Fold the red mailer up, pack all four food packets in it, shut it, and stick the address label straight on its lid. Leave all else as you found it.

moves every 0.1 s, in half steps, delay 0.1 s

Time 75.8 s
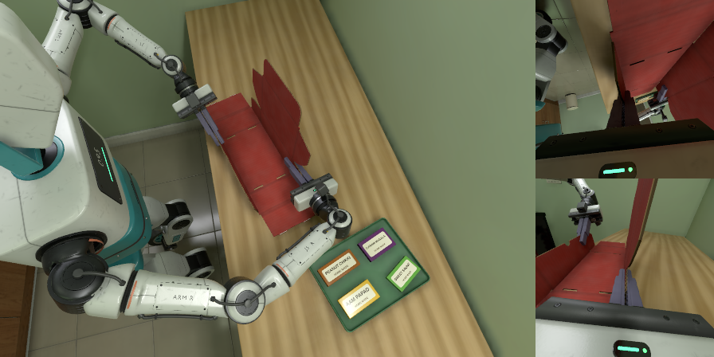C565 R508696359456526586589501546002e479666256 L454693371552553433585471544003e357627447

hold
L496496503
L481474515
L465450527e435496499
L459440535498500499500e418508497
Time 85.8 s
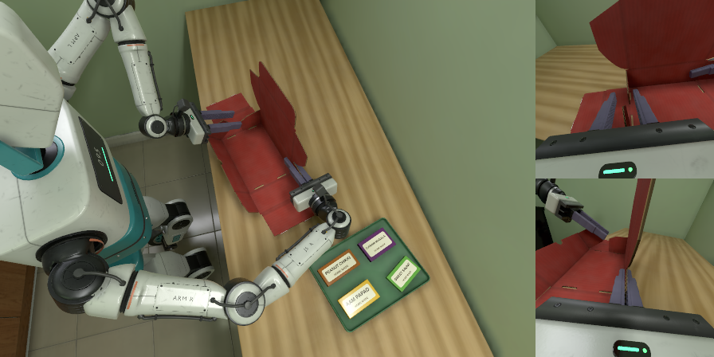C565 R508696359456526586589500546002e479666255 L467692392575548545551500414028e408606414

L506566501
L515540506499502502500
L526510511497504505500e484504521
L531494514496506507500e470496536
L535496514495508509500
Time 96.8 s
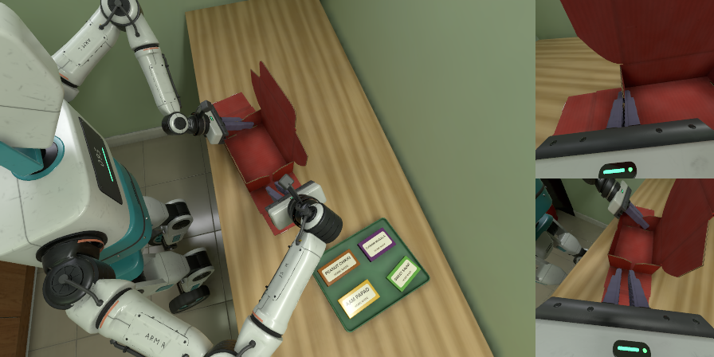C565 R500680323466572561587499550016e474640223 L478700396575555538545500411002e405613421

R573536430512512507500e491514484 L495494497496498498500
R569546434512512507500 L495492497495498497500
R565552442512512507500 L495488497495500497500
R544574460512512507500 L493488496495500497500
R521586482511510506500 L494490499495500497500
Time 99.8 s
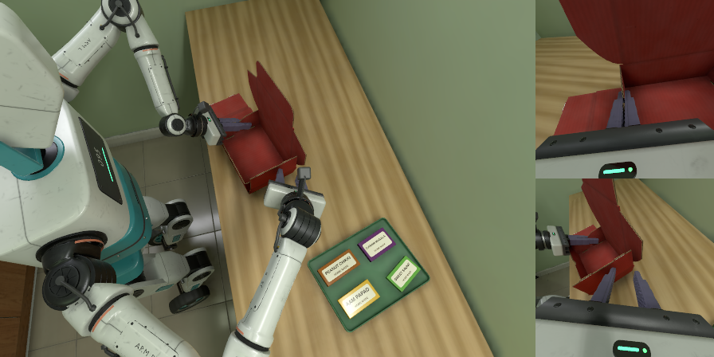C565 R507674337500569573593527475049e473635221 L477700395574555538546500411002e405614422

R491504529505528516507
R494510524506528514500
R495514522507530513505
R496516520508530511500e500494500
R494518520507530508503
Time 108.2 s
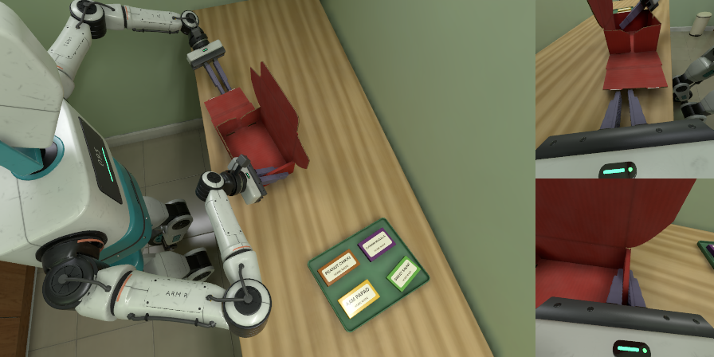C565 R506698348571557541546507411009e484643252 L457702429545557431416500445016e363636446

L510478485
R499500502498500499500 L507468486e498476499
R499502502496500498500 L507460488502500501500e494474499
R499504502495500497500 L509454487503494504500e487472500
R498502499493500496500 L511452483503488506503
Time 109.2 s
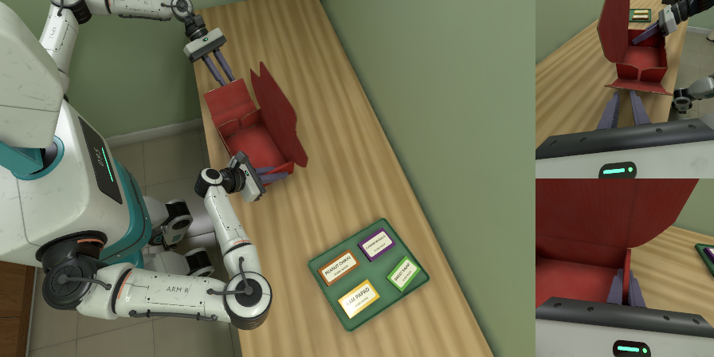C565 R506699348572558538546501411009e484643255 L464681418550566444432491427029e357622446

L528464460491462518506e501470494
L529474459489462517500e506474494
L529482459485462515506e510480494
L528490460484462514500e512484495
L527494462483464511508e514488496
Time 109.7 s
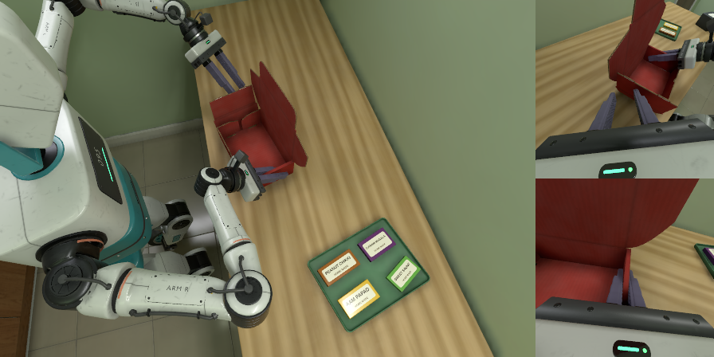C565 R506699348573558537545500411009e485643256 L472674407558569456463474411041e359615444

L524498467483468507500e514490496
L519504476485470503507e506490497
L517510482486470501500e506492497
L514512482486470501505e509492496
L513516484487470500500e511480492
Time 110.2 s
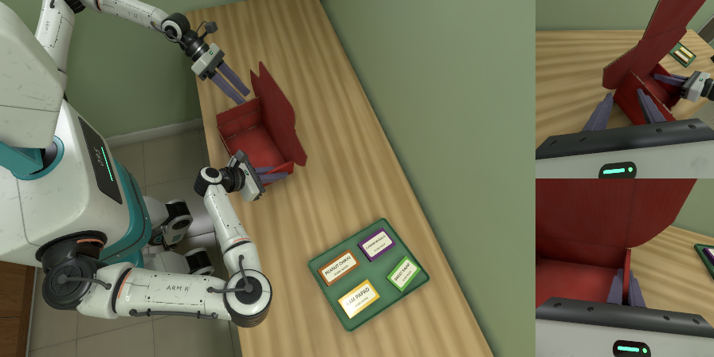C565 R505699348573558537545500411009e485643256 L477676400566566465491461409061e362612443

L515516485490470497503e520464483
L514514487496476498500e529450475
L508514489500482500500e531448471
L506514492502484501500e527466478
L508518489504482500500e523506499
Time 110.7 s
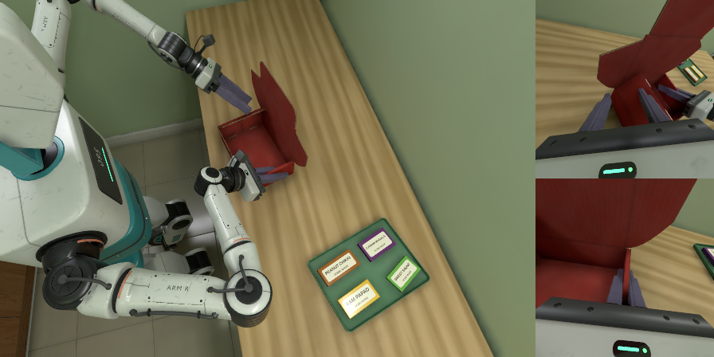C565 R506699348573558536545500411009e485643256 L479679396573564477508457410064e368602437

L513520489510478498500
L514520491518474496500e535566519
L514518496527472496500e555550502
L511518497533474497497e576520481
L509522496534476500500e587498464
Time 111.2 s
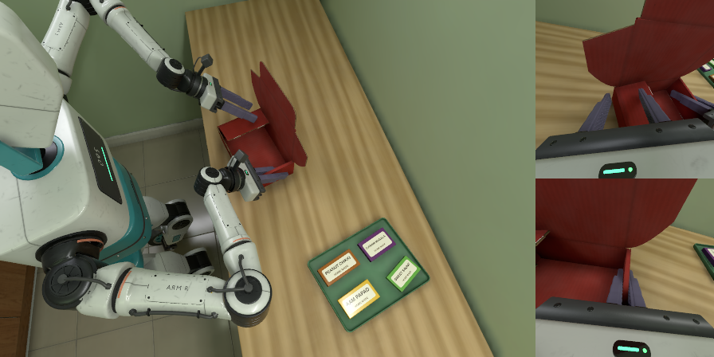C565 R505699348573558537545500411009e485643256 L482684394577563506528475407064e380612438

L506524497532478503500
L504528497529482504500
L503528499525484504481
L501528503520486501500
L500532500511490501497
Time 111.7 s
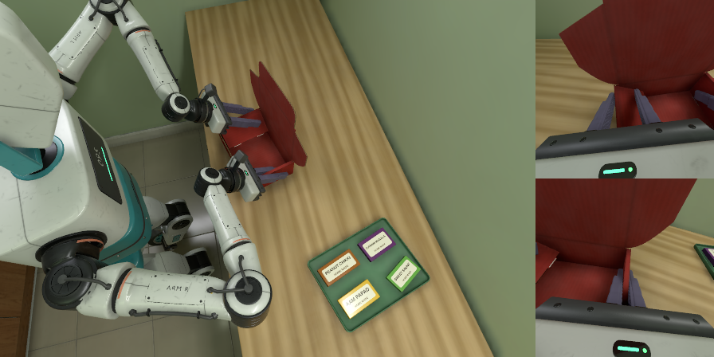C565 R505699348573558537545500411009e485643256 L483690394573559535544498410045e400613426

L500536504504496500500
L499536506502500501500
L498534508e508516497
L498526508500500500500e505512498
L498516508e498506504
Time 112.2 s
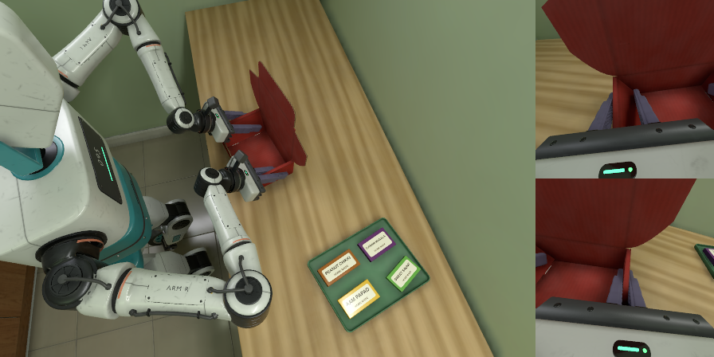C565 R505699348573558537546500411009e485643256 L483697394573557537546500411042e404618425

L496510512500500500460
L496506516502500501460
L497502519502500501460
L497500519
L498498512
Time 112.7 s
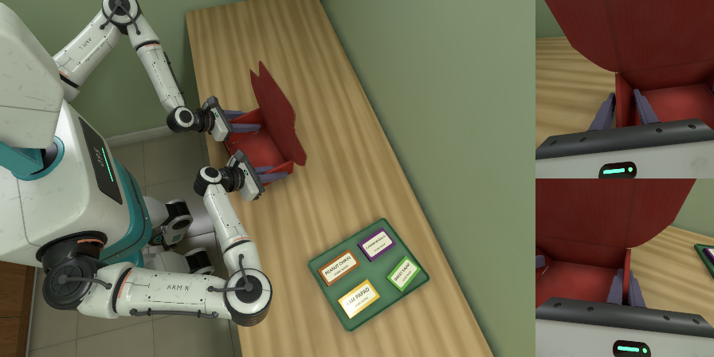C565 R505699349573558537545500411009e485643256 L482698396573558537545500411027e402618426

L498498512503498499473
hold
hold
hold
hold
hold
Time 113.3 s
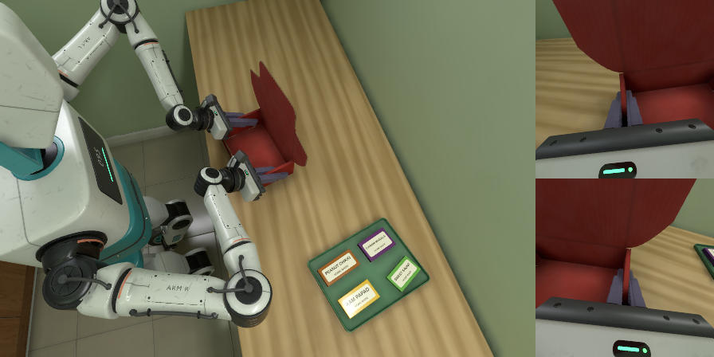C565 R506699348573558537545500411009e485643256 L481698398573557537545500411009e401618427

L500506504499498502509
L500510504
L499520506
L499530506
L498530508
L501518507
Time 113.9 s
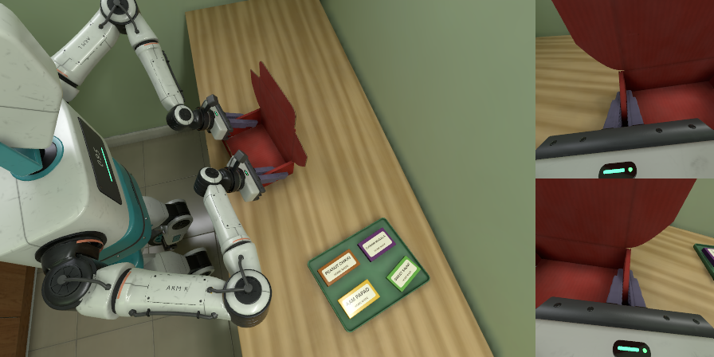C565 R506699348573558537545500411009e485643256 L481699397572559536545500411010e401619428

L502508505
R499500502501498498523 L503498504502498496522
L503496504
L505496503
hold
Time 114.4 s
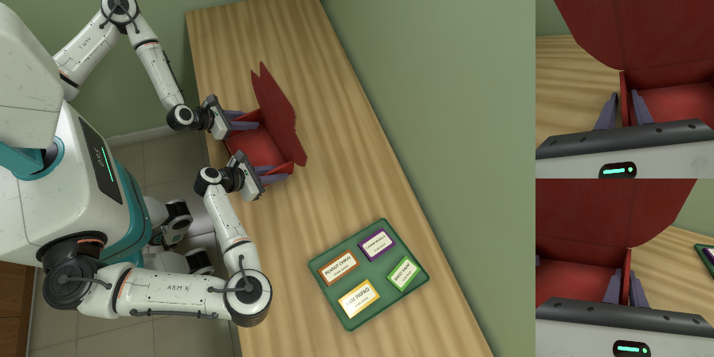C565 R505699348573557537545500411032e485643256 L481699398572558537546500411032e401619427

hold
hold
R486468493e500478496 L486468493e493472496
R472434485e502460492 L470434484e481450497
R465418484 L467416480e473446499
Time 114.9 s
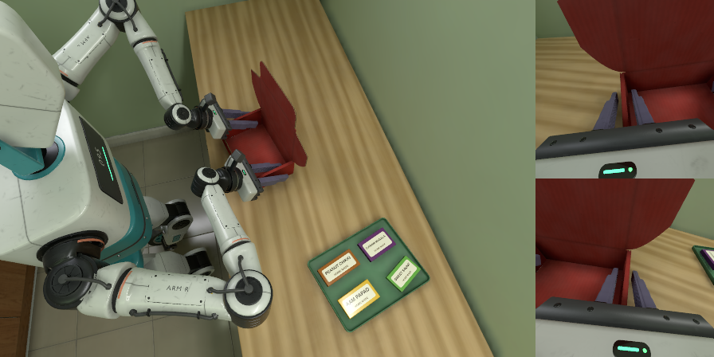C565 R502692347573557538546500411032e485639255 L479692396573558537546500411032e399613427

R471428491 L474426477e480456494
R471458512 L491458466e509474480
R471490530 L505490457e533492468
R482512525 L509514471
R495522509 L505522491
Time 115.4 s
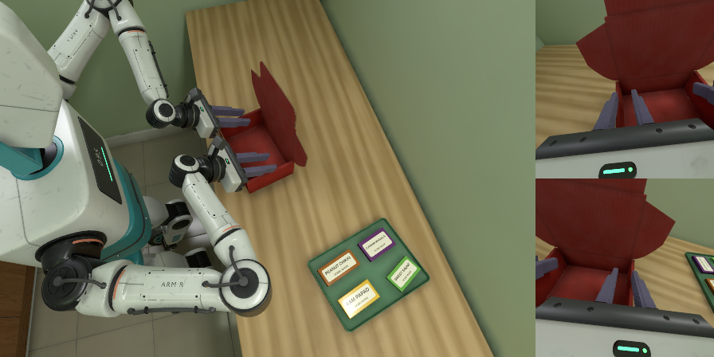C565 R495683350573557537546500411032e485634261 L476683388573558537546500411032e401608423

R500526500 L500524500
R500530500 L500530500
R500530500 L500530500
R499524497 L498522504497500505500
R502494492 L494490508
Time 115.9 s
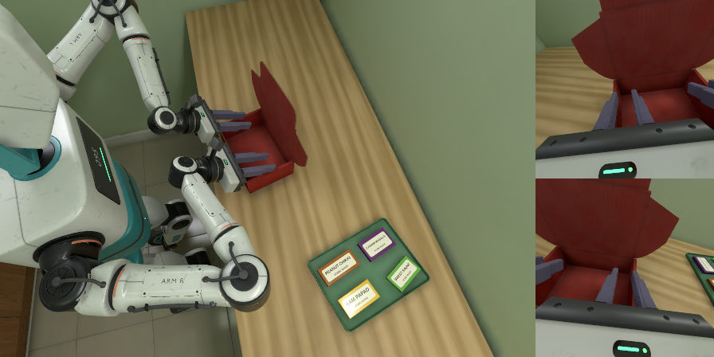C565 R495684350575554538545499411032e485636262 L476684388574555539546501411032e403610422

R506462476497500510532 L490458515494504506512e451462519
R526456434494500515500 L482450529498520508500
R540476394489498521500e476472352 L474466536502540510500
R551496378487498525500e457482337 L471482541502550513500
R556502378488498523500e442492352 L471486541504552514500e349532567
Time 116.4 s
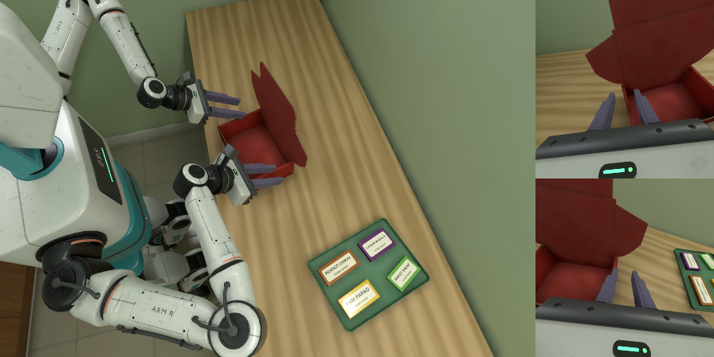C565 R503678330565568534547500412053e480630235 L471676396576562520522504403044e377604436

R560504387489498521500 L472486540504550514500e364550552
R564508396489498521500 L475488539503548511500e387540531
R564510405487500520500 L479486536504544509500
R559510414488500519500 L480486534504542509500e436516505
R558512415489498517500 L480488533503540511500e458532507
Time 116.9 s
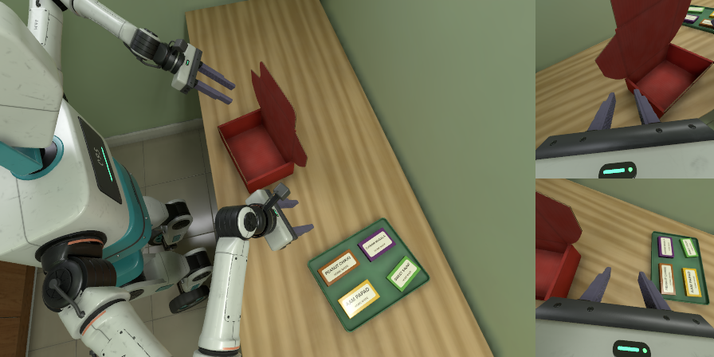C565 R519680302550582527548500412064e466631211 L464672406572569490479507402044e349613444

R563512411489498517500 L478490534503542511500e470542509
R567512407488500519500 L475490534503544511500e485536508
R564532409487500520500 L474488536505548512500e504518505
R554562415486498522500 L472486540505552512500e519504503
R535558442489498517500 L472484540504554514500e533496502
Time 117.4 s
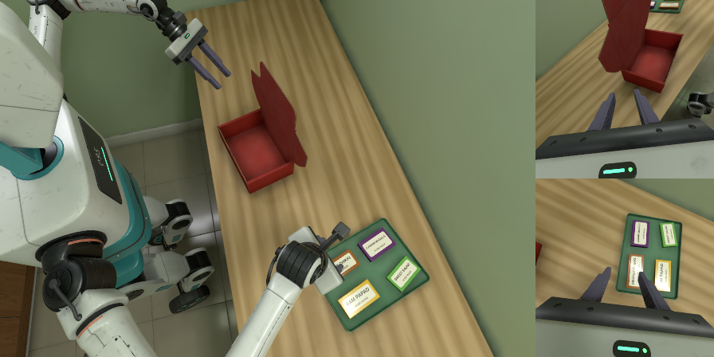C565 R535688278532593519549500413064e464632209 L458668416555576465441506420044e346620445

R513528475 L472484540504554514500e547492500
R502504496 L472484540505554512500e558486497
L471486541503552511500e565482493
L481490528503536508500
L492496511503516504500
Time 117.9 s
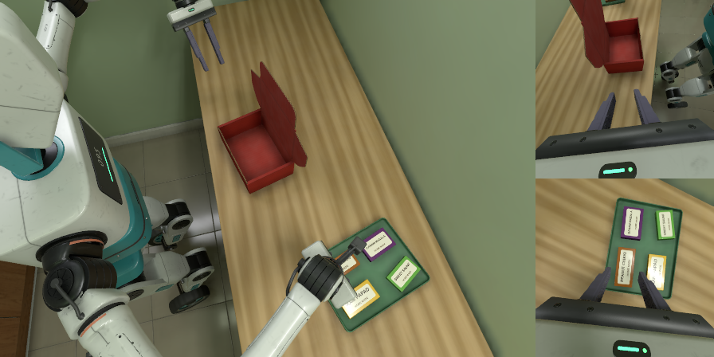C565 R537691275530594517550500413064e464633210 L451664426527581448411500454044e360617444

hold
hold
R511528506500496500500
R519554510500494500500
R519558510500496500500
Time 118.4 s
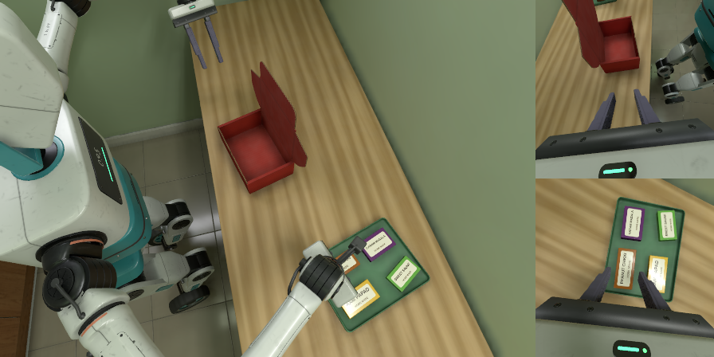C565 R539697276529594518552500414064e466634211 L451664427526582449410500456044e361617444

R514544507500498500497
R507524504
hold
R501500498501500498497
hold
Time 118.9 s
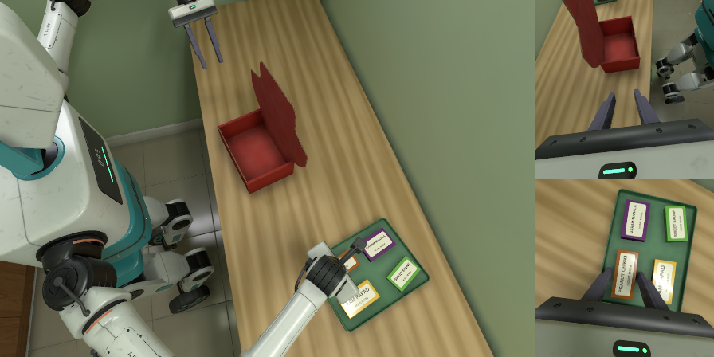C565 R541703277529594518553500415058e467635213 L451664427526582449410500456044e361617444

R500500500500500500497
hold
R500500500500500500497
hold
R500500500500500500497
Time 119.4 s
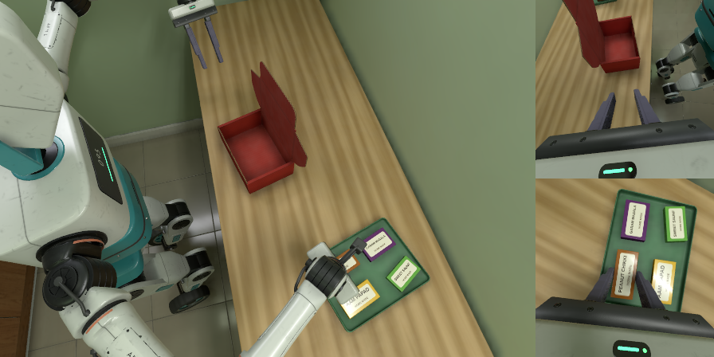C565 R541703277529594518553500415052e467635213 L451664427526582449410500456044e361617444

hold
R500500500500500500497
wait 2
R500496500
R500470500
R498440504
R486412522500502500500
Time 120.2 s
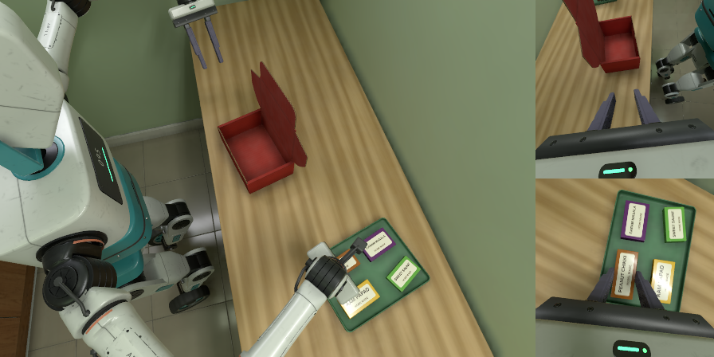C565 R541699277529594518553500415049e467634212 L451664427526582449410500456044e361617444

R471400546
R447420570500502500500e516468525
R426454585499504502500e517472527
R413478592e520480531
R412488594500502500500e524484540
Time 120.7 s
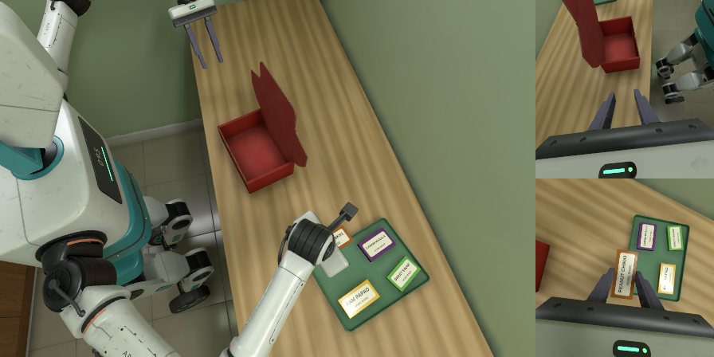C565 R528680293530594517550500414049e471627219 L451664427526582449410500456044e361616444

R411490596e527480551
R413494596502502501500
R421496603501504503500
R429498609
R437500616500502500500
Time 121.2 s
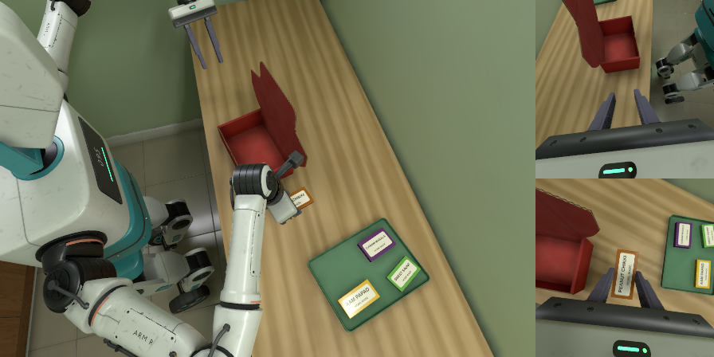C565 R505678321530594516548500412049e480622238 L451664427526582449410500456044e361616444

R441500616500502500500e521476615
R441500616502502501500e511478617
R441500616502502501500e501484623
R441500616502502501500e491488624
R443502617503502499500
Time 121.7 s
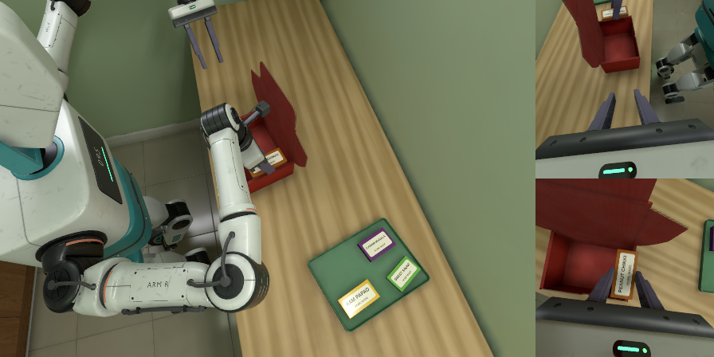C565 R489678352530594515546499411049e482617272 L451664427526582449410500456044e361616444

R446508619503502499500
R453514611501502498500
R471510568
R490504524
hold
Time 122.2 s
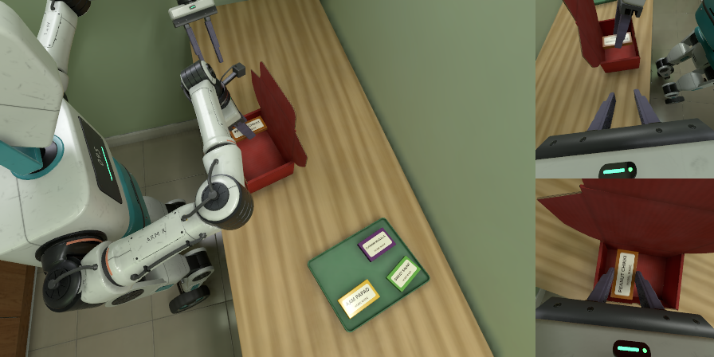C565 R477680378531594514544499410049e476617295 L451664427526582449410500456044e361616444

R503500499502500501500
R502500501502500501500
R503504499502500501490
R507536499500500500490 L500500500
R511570501500500500490
